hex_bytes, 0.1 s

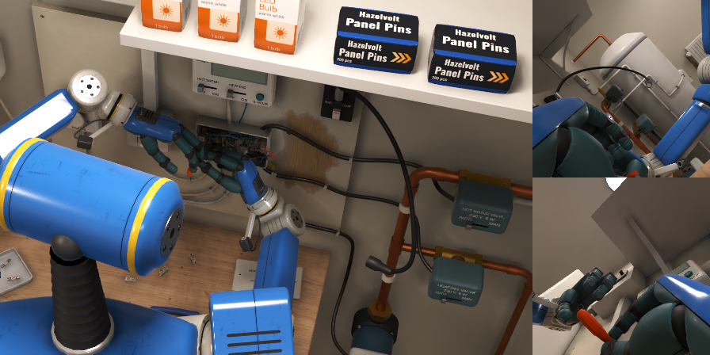R -50 1207 1227, -93 -19 31, 19 -98 -5, 0, tips 17 36 125, 18 55 126, 6 45 63. L -84 1180 1178, 46 88 -10, -86 47 20, 30, tips 15 -24 124, 23 -69 125, 6 -69 126. Camera 1515, 4 71 70, 100 -6 0

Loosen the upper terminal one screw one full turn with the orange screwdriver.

800800800800800800FFF800800800800800800800800800800800800800800800AC680280780F8017E680D80180C7F3
